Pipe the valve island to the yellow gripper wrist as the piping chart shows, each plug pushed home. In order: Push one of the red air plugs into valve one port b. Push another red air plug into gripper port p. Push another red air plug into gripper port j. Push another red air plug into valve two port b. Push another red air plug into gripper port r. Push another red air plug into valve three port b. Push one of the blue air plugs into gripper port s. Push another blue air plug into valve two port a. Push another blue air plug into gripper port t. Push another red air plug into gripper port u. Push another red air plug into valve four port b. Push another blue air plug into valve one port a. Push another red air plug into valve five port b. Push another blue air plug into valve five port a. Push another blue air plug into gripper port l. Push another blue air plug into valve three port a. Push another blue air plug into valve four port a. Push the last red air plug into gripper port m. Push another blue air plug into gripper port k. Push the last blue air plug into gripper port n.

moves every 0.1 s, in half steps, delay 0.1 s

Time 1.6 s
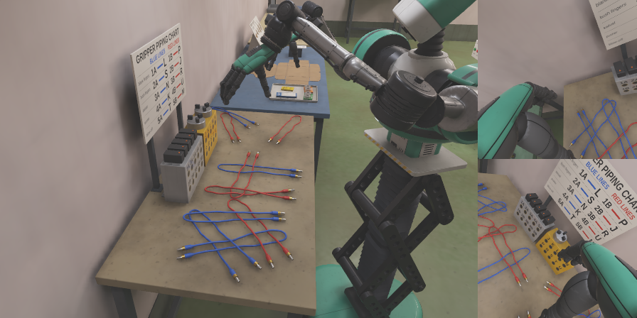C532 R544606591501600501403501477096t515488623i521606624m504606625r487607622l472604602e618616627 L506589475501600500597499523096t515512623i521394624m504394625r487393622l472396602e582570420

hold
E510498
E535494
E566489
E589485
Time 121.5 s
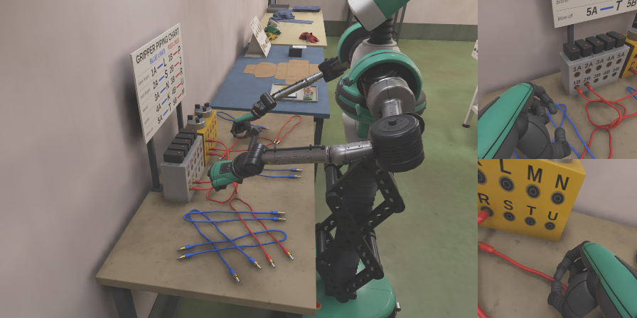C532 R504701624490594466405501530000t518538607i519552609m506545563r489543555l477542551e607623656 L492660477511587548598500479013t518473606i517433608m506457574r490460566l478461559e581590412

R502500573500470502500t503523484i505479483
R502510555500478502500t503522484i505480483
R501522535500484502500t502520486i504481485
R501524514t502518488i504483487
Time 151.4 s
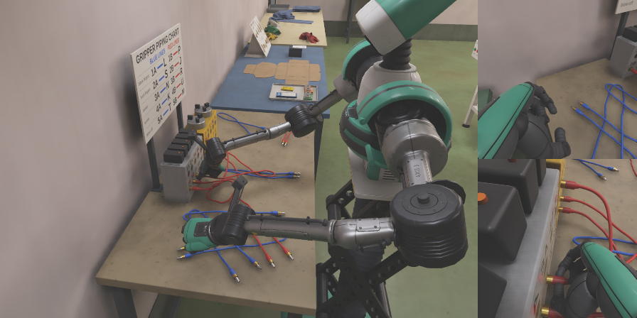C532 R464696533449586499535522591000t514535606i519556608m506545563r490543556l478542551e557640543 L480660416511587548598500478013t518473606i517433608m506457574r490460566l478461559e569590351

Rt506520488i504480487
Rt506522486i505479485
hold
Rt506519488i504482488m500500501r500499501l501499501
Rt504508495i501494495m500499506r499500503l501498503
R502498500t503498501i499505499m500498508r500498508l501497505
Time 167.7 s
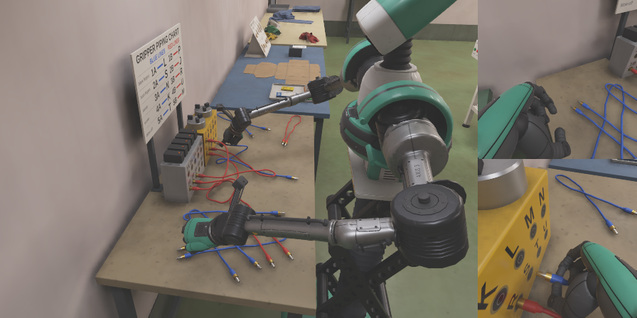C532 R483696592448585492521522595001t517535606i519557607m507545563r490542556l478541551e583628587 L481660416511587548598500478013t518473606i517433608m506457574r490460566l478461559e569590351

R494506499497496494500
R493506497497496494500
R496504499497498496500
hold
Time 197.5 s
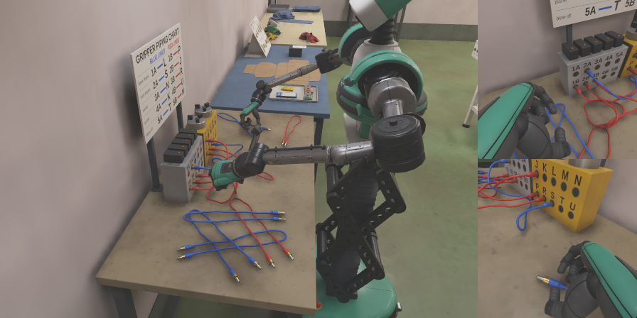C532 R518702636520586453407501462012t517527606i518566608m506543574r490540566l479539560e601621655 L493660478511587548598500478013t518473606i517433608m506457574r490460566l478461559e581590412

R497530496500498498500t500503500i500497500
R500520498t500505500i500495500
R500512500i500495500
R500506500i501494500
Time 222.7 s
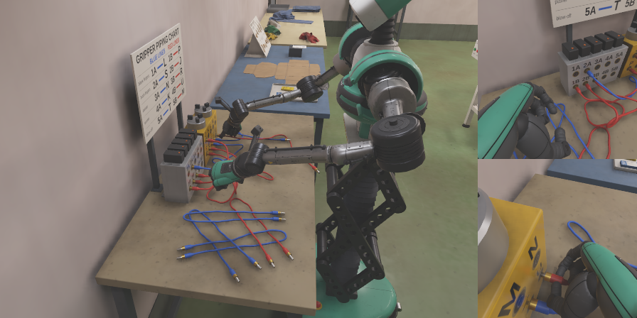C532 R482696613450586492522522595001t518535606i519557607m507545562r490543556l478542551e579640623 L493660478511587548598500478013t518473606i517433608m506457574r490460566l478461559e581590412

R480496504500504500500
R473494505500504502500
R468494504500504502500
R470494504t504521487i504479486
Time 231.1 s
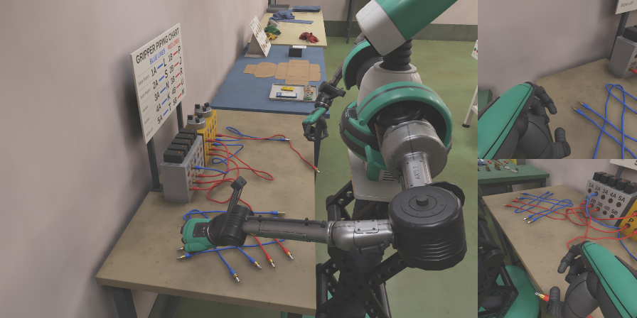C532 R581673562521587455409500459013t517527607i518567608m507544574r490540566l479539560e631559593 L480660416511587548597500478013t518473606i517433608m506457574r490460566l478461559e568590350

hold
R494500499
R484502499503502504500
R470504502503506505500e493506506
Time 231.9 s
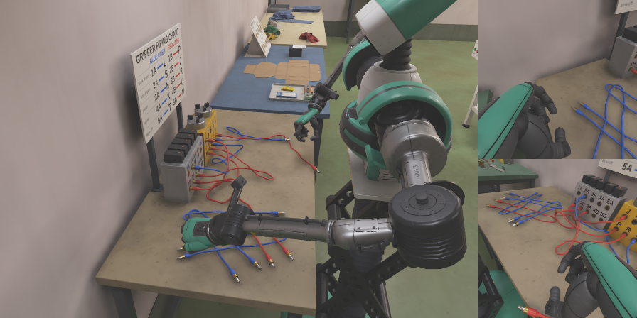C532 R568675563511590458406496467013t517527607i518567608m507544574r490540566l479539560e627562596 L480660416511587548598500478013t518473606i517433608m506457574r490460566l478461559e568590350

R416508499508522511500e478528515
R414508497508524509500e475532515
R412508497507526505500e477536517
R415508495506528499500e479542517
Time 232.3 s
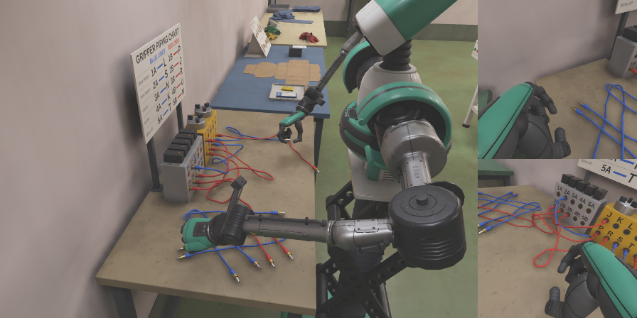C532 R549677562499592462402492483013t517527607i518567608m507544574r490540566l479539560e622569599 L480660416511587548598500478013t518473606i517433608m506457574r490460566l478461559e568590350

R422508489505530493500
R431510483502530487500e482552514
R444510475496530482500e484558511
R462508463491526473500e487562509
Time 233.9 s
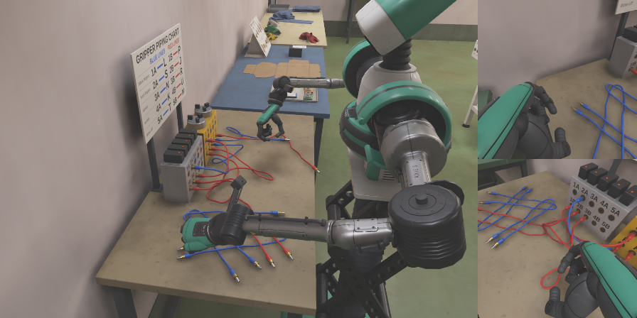C532 R537666559528592472410515460013t517527607i518567608m507544574r490540566l479539560e626627590 L480660416511587548597500478013t518473606i517433608m506457574r490460566l478461559e568590350

R561524541498482513500e554560434
R573530510487492507500e561548429
R579528498482498504500e565536428
R581524498484500503500e563524428
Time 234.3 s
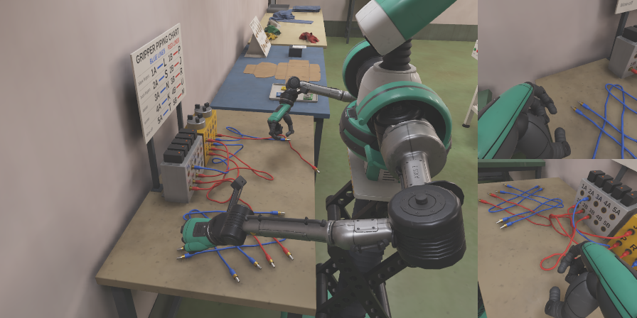C532 R553671562524590464411505454013t517527607i518567608m507544574r490540566l479539560e639638574 L480660416511587548597500478013t518473606i517433608m506457574r490460566l478461559e568590350

R582524500488502502500e560514431
R578522503490502502500e554506434
R574518503492502500500e547500440
R567514501494504499500e540496447
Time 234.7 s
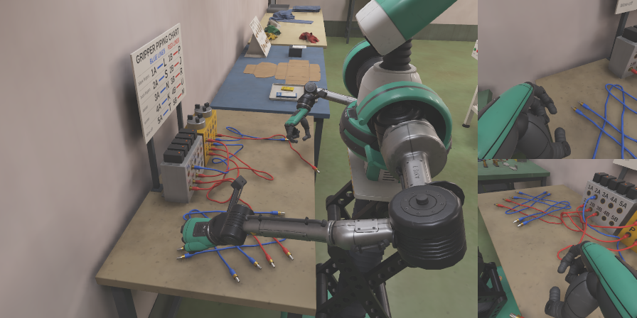C532 R567675562522588458411501455013t517527607i518567608m507544574r490540566l479539560e651640560 L480660416511587548597500478013t518473606i517433608m506457574r490460566l478461559e568590350

R559510500496504499500e535494452
R551508502498504498500e529494460
R541506502498502498500e522492469
R533504500498502498500e516494478
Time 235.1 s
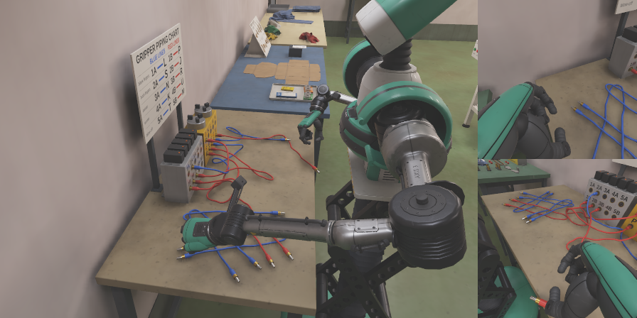C532 R579677562520587455409500458013t517527607i518567608m507544574r490540566l479539560e657638551 L480660416511587548597500478013t518473606i517433608m506457574r490460566l478461559e568590350

R520502500
hold
hold
R500500500
hold
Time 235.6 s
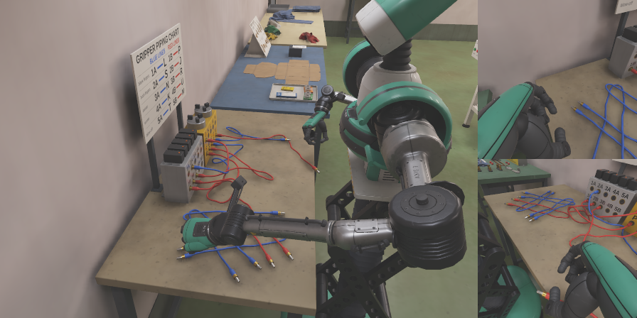C532 R581677562521587455409500459013t517527607i518567608m507544574r490540566l479539560e659638549 L480660416511587548597500478013t518473606i517433608m506457574r490460566l478461559e568590350

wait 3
R500498498
hold
hold
R500502500
R500510500
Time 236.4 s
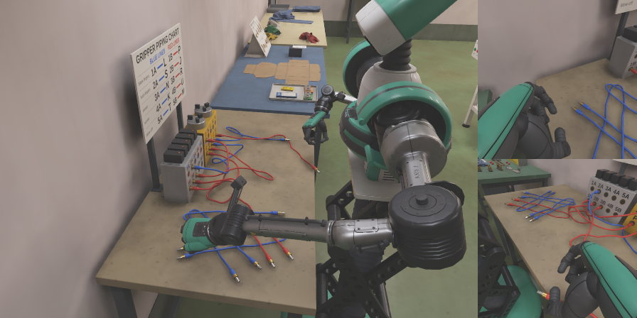C532 R581677562521587455409500458013t517527607i518567608m507544574r490540566l479539560e659638549 L480660416511587548597500478013t518473606i517433608m506457574r490460566l478461559e568590350

R498522500
R498542500
R498558500
R500564500
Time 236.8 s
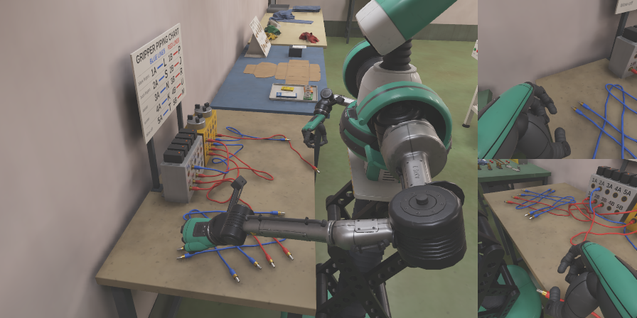C532 R581683562521587455409500458013t517527607i518567608m507544574r490540566l479539560e658639548 L480660416511587548597500478013t518473606i517433608m506457574r490460566l478461559e568590350

R500562502
R500548500
R500532500
R500516500
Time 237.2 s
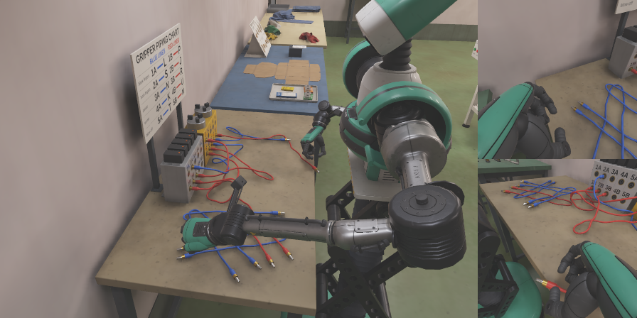C532 R581695562521587454409500458013t517527607i518567608m507544574r490540566l479539560e656641548 L480660416511587548597500478013t518473606i517433608m506457574r490460566l478461559e568590350

hold
hold
hold
R497506496
R494516493
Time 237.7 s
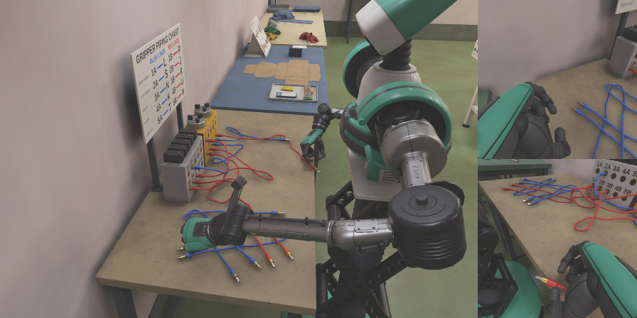C532 R581697562521587455409500458013t517527607i518567608m507544574r490540566l479539560e656641547 L480660416511587548597500478013t518473606i517433608m506457574r490460566l478461559e568590350

R494526489500502500500
R493532487
R496530491502502500500
R497526495502502500500t500503500i500497500
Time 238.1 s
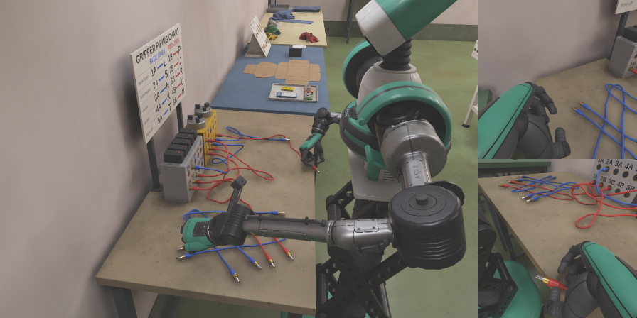C532 R580703560520587455409500459013t517527607i518567608m507544574r490540566l479539560e654643546 L480660416511587548597500478013t518473606i517433608m506457574r490460566l478461559e568590350

R498520498t500505500i500495500
R500512500
Ri501495500
R502504500t500498499i500495500
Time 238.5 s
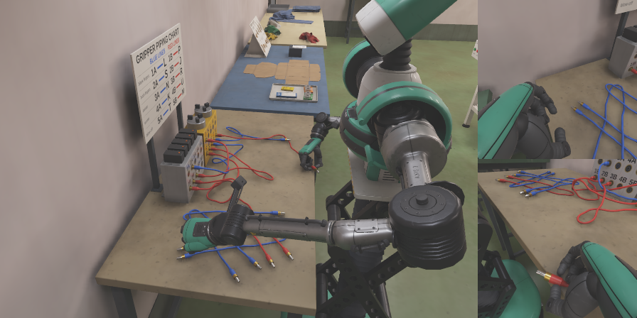C532 R579706559520587455408500460006t517532607i518562608m507544574r490540566l479539560e654643546 L480660416511587548598500478013t518473606i517433608m506457574r490460566l478461559e568590350

Rt500496499i500495500
Ri500496501
Ri500496501
Ri500496501
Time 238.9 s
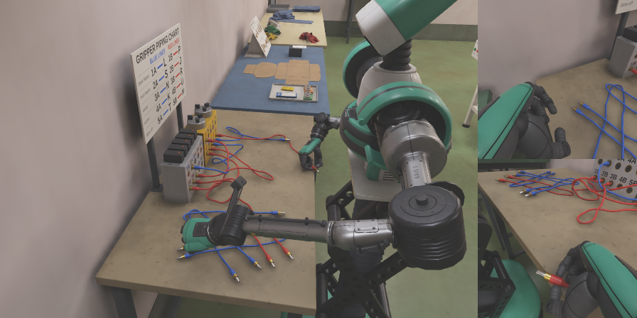C532 R579706559520587455408500460007t517528606i519557607m507544574r490540566l479539560e654643546 L480660416511587548598500478013t518473606i517433608m506457574r490460566l478461559e568590350

Ri500495500
Rt501504499i501497498l500500499
Rt501514495i502490493m500500497r500500497l500500498
R502498502t503521491i504483488l501500497
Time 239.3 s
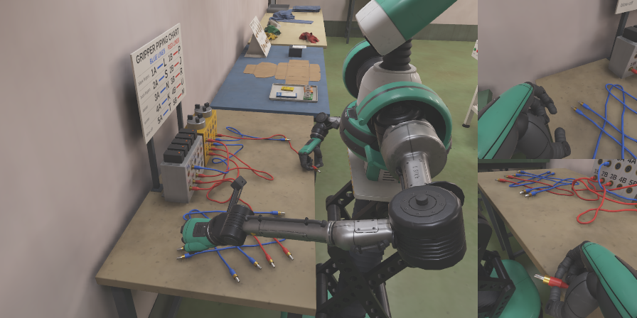C532 R579706559520587455408500460004t517529606i519554607m507544574r490540566l479539559e654643546 L480660416511587548597500478013t518473606i517433608m506457574r490460566l478461559e568590350

R500488502t503522489i504481487m500500497r500500497
R495468505t503519489i503481487m500500497r500500497l501501497
R489448508t502515492i503484490m500500497r500500497
R481428518t501510495i503488493m500500497r500500497l500500498
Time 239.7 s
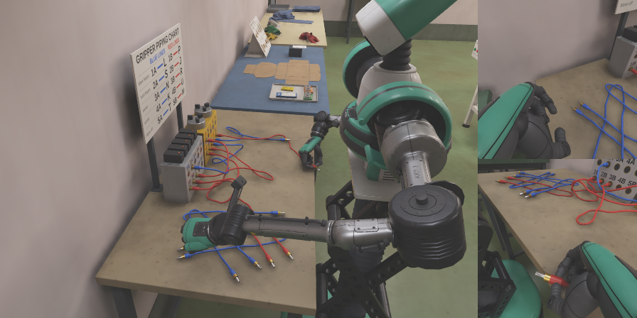C532 R578700560520587455408500460001t518533606i519555608m507544569r490540561l479540555e654642547 L480660416511587548597500478013t518473606i517433608m506457574r490460566l478461559e568590350

R474416524t501508496i503488494m500500497r500500497l500500498
R467410527498504500500t501510494i503487492m500500497l500500498
R460410526498508500500t501512493i503485491m500500497r500501497l500501498
R454412524500514500500t501514491i504483488m500500497l500501498
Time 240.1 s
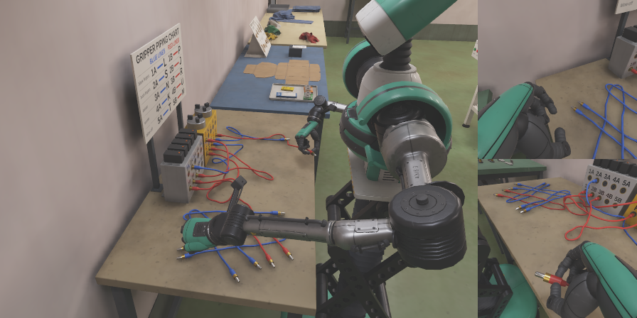C532 R572684565519587454408500462001t518533607i518555609m507544566r490540559l479540553e652642554 L480660416511587548597500478013t518473606i517433608m506457574r490460566l478461559e568590350

R447414523500520500500t502516490i505481486
R446416523498522500500t501512493i503484490m500501498r499501498l500501498
R445420521498524500500t501508496i503488493
R445434513500528500500r500501499e469510520
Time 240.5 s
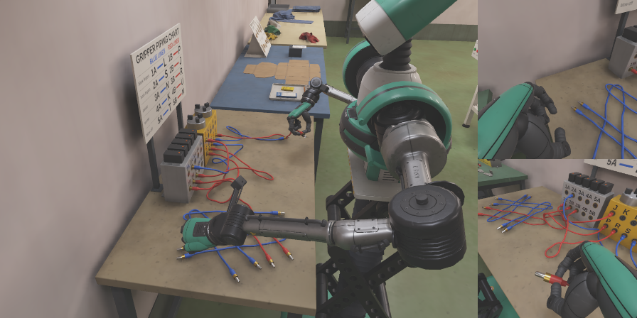C532 R561666570512587452403500476001t518534606i519555609m507544563r490541556l478542551e646643561 L480660416511587548598500478013t518473606i517433608m506457574r490460566l478461559e568590350

R443452501500534500500t501508495r500502500
R442478483500542500500
R440500467500548500500t501510494i503487491
R439514459500552500500t501512493i503485490
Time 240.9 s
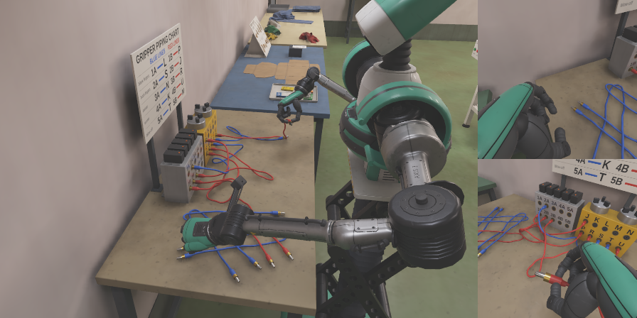C532 R548658569499587451400501503002t518533607i518555609m507545563r490543556l478542550e643646559 L480660417511587548597500478013t518473606i517433608m506457574r490460566l478461559e568590350

R438520457500554500500t502514491i504483488
R438522455500554500500t502516490i504481486
R438522455500554500500t502518489i504479485e479532437
R438522455502554500500t502520488i505478483
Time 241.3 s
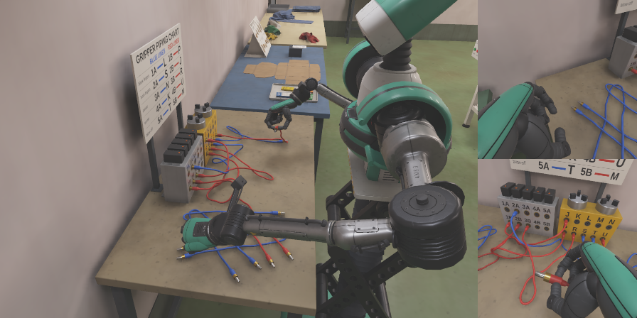C532 R534662560481587454408501540001t518534606i519555609m507545563r490543556l478542550e640651549 L480660416511587548598500478013t518473606i517433608m506457574r490460566l478461559e568590350

R438522455502556500500e464530442
R438524457500556498500e458526464
R440526463497554496500e449524478
R441530469495552495500e438522486
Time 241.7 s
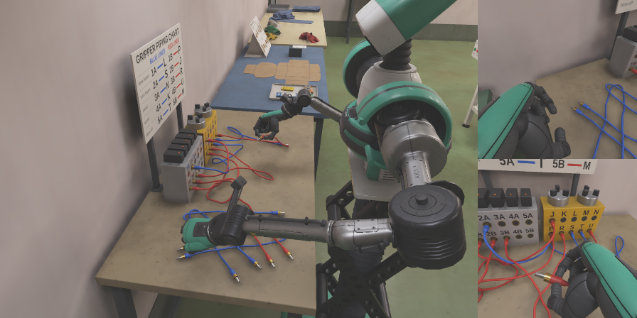C532 R519667551464587466435503576001t517534606i519555609m507545563r490543556l478542550e631657540 L480660416511587548598500478013t518473606i517433608m506457574r490460566l478461559e568590350

R442532473493554493500e429520490
R442532473491554494500e421518491
R440530475491554496500e417512492
R440532475489552496500e414508491
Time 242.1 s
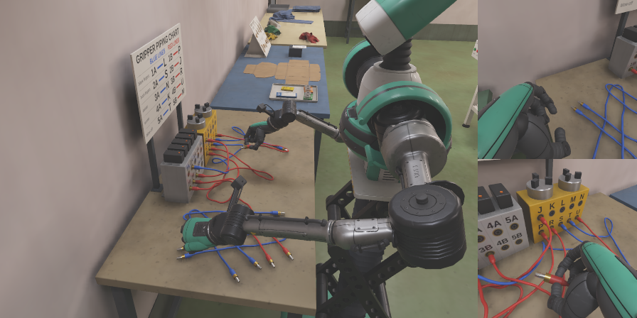C532 R508673546457587475465510593001t517534606i519555609m507545563r490543556l478542550e614661538 L480660416511587548598500478013t518473606i517433608m506457574r490460566l478461559e568590350

R440532475489552498500e413502491
R442532475489552498500e410498490
R440530477490552500500e408490490
R438530484490542500500e412484499
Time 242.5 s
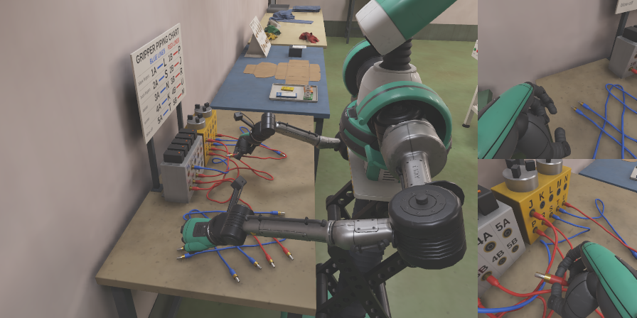C532 R493681541449585488507518598001t517534606i519555609m507545563r490543556l478542550e595660536 L480660416511587548597500478013t518473606i517433608m506457574r490460566l478461559e568590350

R435530491492532502500t504517489i505480485e418478510
R437534500496518501500t504519487i505478483e429476522
R443534509498508500500e441476530
R457538511e459478531
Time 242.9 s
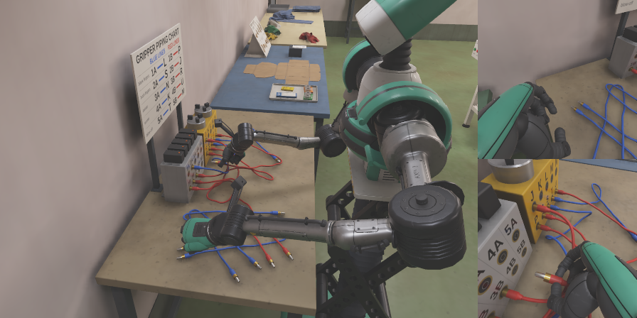C532 R479688540448585494522521595001t518534606i519555609m507545563r490543556l478542550e580655540 L480660416511587548598500478013t518473606i517433608m506457574r490460566l478461559e568590350

R471540508t503519488e472482524
R483532506e483488518
R491522504t502521487i505477483e490494512
Rt502519488i505478485e497498507
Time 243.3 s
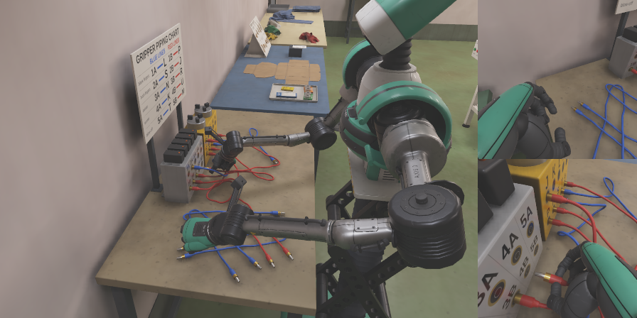C532 R475695541448585493522521595001t518534606i519555609m507545563r490543556l478542550e575652544 L480660416511587548598500478013t518473606i517433608m506457574r490460566l478461559e568590350

Rt502515491i504481488m500501499r500500499
Rt502511494i503485492m500501498
Rt502510495i503486492m500500499
R500500500
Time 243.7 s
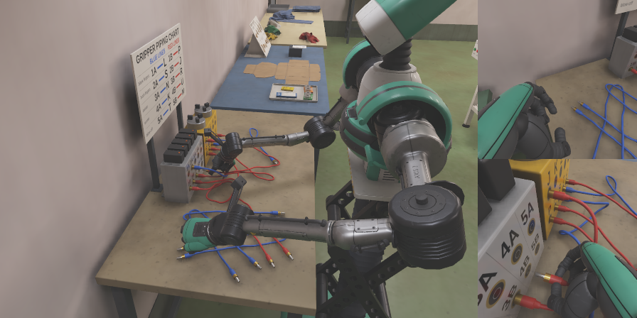C532 R475696541448585493522522595002t517534607i518556610m507546561r490543555l478542550e575652544 L480660416511587548597500478013t518473606i517433608m506457574r490460566l478461559e568590350

R496500501498500498500t501510494m500500501e493496506
R492500502497500496500e486490509
R487500505497500496500e480486510
R485500505497500496500e479486508
